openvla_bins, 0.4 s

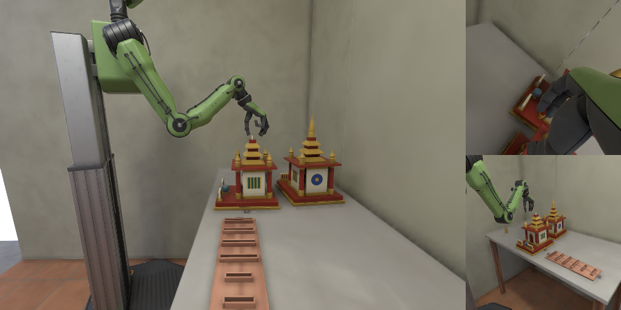R 98 -99 941, -6 97 22, 98 2 19, 42, tips 15 18 124, 24 75 125, 7 75 125, -10 40 66. Base. Camera 354, -3 -98 -19

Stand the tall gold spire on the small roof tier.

128 128 128 129 128 128 112 128 128 128 128 128 128 128 128 128 128 128 128 145 130 172
